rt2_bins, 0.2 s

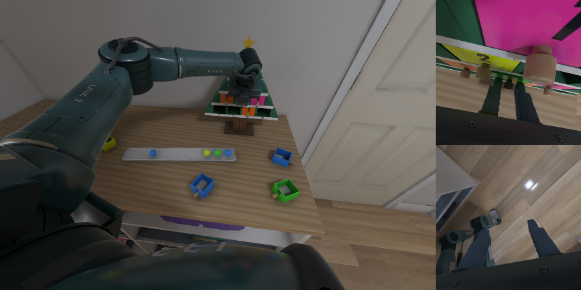R 248 -420 118, -1 0 -100, -26 -97 1, 60. L 679 206 172, 50 17 -85, 32 -95 0, 21. Base. Head 26 43. Camera 104 36 487, 66 32 -68, 44 -90 0

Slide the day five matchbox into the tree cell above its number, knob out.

0 128 128 128 128 128 128 116 130 129 128 128 128 128 192 128 128 128 128 128
